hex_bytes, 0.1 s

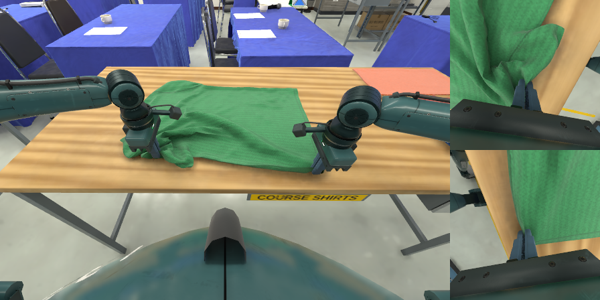R 251 405 294, 2 100 5, -1 -5 100, 2. L -201 398 348, 0 100 6, 0 6 -100, 4. Base. Head 0 48. Camera 1223, 0 74 67, 100 0 0

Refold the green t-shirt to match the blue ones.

7FF7FB7E1800800800FD38078387C5800800800FB1800800800800800
